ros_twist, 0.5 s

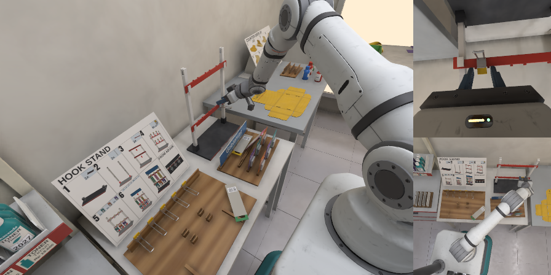R 730 -358 910, 82 10 -57, -12 99 0, 38. Base. Camera 155 319 1415, 56 -53 -64, -73 -68 -8

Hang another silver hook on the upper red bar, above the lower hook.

twist: {linear: {x: -0.041, y: -0.006, z: 0.021}, angular: {x: 0.00, y: 0.00, z: 0.00}}
gripper: {position: 0.038}
cmd_vel: {linear: {x: 0.000, y: 0.000}, angular: {z: 0.000}}
